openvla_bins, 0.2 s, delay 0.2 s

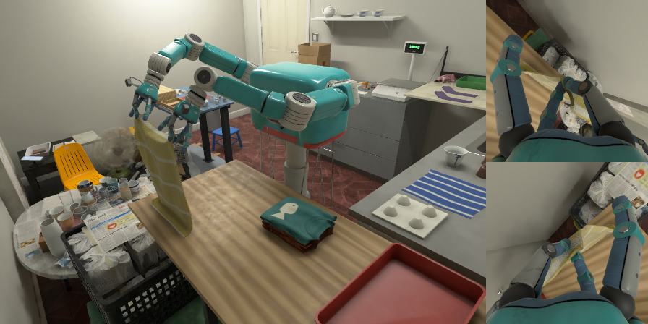R -391 -170 1155, -37 93 -5, 71 32 63, 0, tips 0 -1 124, 76 0 121, 0 7 125, -75 0 122. L -224 -74 976, -53 84 12, -56 -25 -79, 0, tips 0 1 123, 75 0 122, 0 -7 125, -76 0 122. Base. Camera 760, -7 -88 -46

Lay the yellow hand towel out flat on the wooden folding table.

144 139 147 131 127 126 0 128 128 128 128 128 128 128 128 128 128 128 128 144 139 147 130 129 124 0 128 128 128 128 128 128 128 128 128 128 128 128 128 128 128
